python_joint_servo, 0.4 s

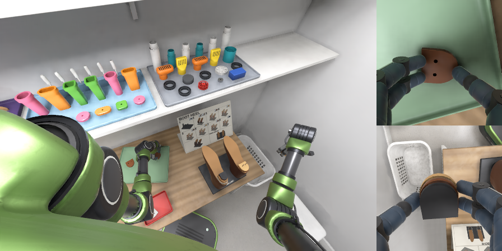R joints 9 20 92 159 78 32, 623 -343 1102, 0 0 -100, -74 67 0, 40, tips 0 -29 145, 12 28 146, -12 28 146. L joints 35 -4 79 34 -47 124, 425 404 848, 0 0 -100, 100 -7 0, 32, tips 0 25 146, 12 -24 146, -12 -24 146. Torso joints 832. Base. Head 22 54. Camera 101 27 1828, 54 22 -81, 37 -93 0
right.servo_j([0.152, 0.344, 1.607, 2.770, 1.355, 0.553])
right.gripper.move(0.040)
right.move_thumb(0.000, -0.029, 0.145)
right.move_index(0.012, 0.028, 0.146)
right.move_middle(-0.012, 0.028, 0.146)
left.servo_j([0.608, -0.074, 1.381, 0.591, -0.816, 2.162])
left.gripper.move(0.032)
left.move_thumb(0.000, 0.025, 0.146)
left.move_index(0.012, -0.024, 0.146)
left.move_middle(-0.012, -0.024, 0.146)
torso.move(0.832)
base.move(0.000, 0.000, 0.000)
head.move(0.380, 0.948)

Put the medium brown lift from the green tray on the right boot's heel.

right.gripper.move(0.026)
right.move_thumb(0.000, -0.015, 0.142)
right.move_index(0.012, 0.016, 0.143)
right.move_middle(-0.012, 0.016, 0.143)
left.servo_j([0.607, -0.083, 1.408, 0.580, -0.831, 2.177])
left.gripper.move(0.016)
left.move_thumb(0.000, 0.006, 0.139)
left.move_index(0.012, -0.010, 0.143)
left.move_middle(-0.012, -0.010, 0.143)
head.move(0.377, 0.948)
